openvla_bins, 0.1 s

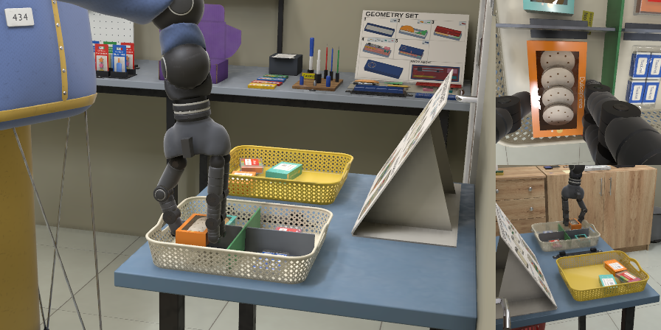R -67 95 1376, 12 97 21, 95 -5 -30, 47, tips 0 -56 178, 15 13 190, -15 14 190. Base. Camera 532, 2 -96 -26

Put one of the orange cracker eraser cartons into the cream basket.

128 134 129 129 128 128 54 128 128 128 128 128 128 128 128 128 128 128 128
